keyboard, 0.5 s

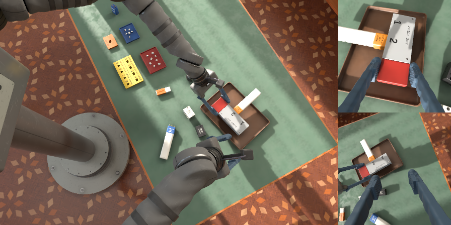R 175 778 92, 50 82 27, 36 9 -93, 54. L 199 1012 296, 54 73 -42, -70 11 -70, 54. Camera 1055, -1 97 25, 100 1 0

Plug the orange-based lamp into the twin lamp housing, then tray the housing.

L> f7 x10
